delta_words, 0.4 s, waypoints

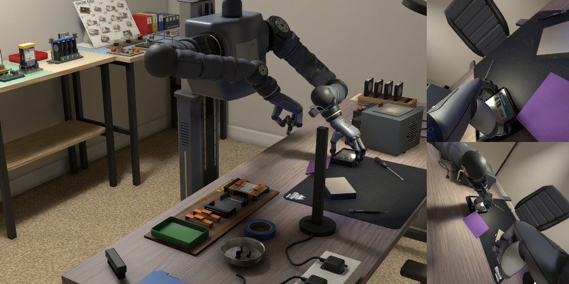R 227 636 1741, 1 100 -2, 100 -1 7, 0, tips 21 45 81, 17 48 125, 6 44 74, -10 40 66, -22 39 59. L 439 775 1864, 0 100 0, -83 0 56, 71, tips 15 -4 125, 24 -90 125, 6 -91 125, -10 -41 57, -22 -41 51. Base. Camera 798, 0 36 93, 100 1 0

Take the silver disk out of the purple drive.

R right 77 up 51 away 63 tipnear 3 cw 1 tipright 2i500500500m500500501r500500500l500500500 L right 18 up 86 away 20 tipnear 19 tipleft 13 close 15t504447486i498529497m500527495r499498499l500500500
